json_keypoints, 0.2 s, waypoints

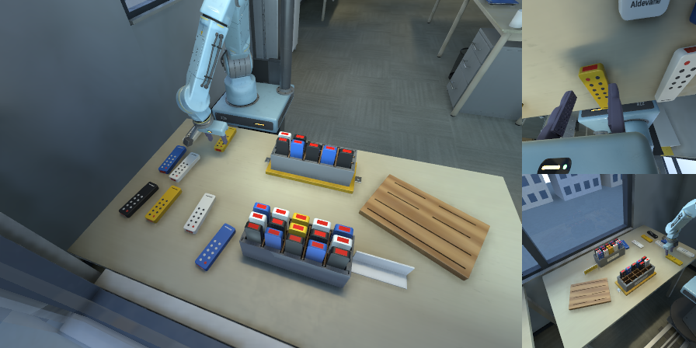R 422 31 54, -21 0 -98, 0 -100 0, 50. Base. Camera 999 465 624, -61 -26 -75, -33 94 -5
{"arm": {"points": [447.1, 32.0, 171.0, 422.3, 66.4, 53.4, 422.4, -3.5, 53.7]}, "base": [0.0, 0.0, 0.000]}

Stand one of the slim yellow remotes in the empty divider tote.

{"arm": {"points": [449.4, 31.8, 160.8, 424.0, 66.9, 43.5, 423.6, -3.1, 43.6]}, "base": [0.0, 0.2, 0.000]}
